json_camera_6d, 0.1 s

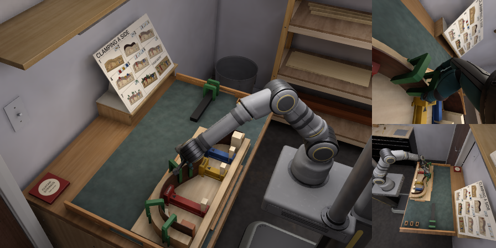R 0 139 1272, 23 60 77, -50 -61 62, 40, tips 11 4 104, 12 75 106, 5 38 53. Base. Camera 1105, 1 -72 -69
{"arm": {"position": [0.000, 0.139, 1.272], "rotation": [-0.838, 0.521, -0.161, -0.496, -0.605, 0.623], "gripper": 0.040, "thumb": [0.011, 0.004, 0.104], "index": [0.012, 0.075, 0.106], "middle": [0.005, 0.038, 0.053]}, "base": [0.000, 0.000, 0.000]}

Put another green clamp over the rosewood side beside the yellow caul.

{"arm": {"position": [0.001, 0.139, 1.273], "rotation": [-0.838, 0.521, -0.161, -0.496, -0.606, 0.622], "gripper": 0.027, "thumb": [0.012, 0.004, 0.104], "index": [0.012, 0.075, 0.106], "middle": [0.005, 0.038, 0.053]}, "base": [0.000, 0.000, 0.000]}
